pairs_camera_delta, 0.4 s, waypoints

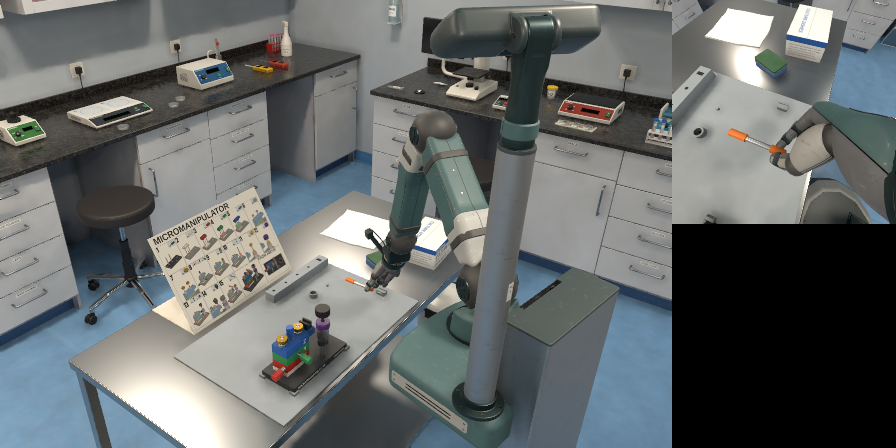R 99 182 1743, -60 70 38, 57 6 82, 0, tips 15 35 124, 16 57 125, 6 44 67. Base. Camera 1125, 0 -87 -49

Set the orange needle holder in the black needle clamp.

position x=-77 y=+6 z=-108 rotation rx=-5.0 ry=-3.4 rz=+2.4 grip=-1 thumb thumb_x=+2 thumb_y=+13 thumb_z=-5 index index_x=+2 index_y=-14 index_z=-5 middle middle_x=+0 middle_y=+0 middle_z=-4 | base forward=+0 left=+0 turn_left=+0.0
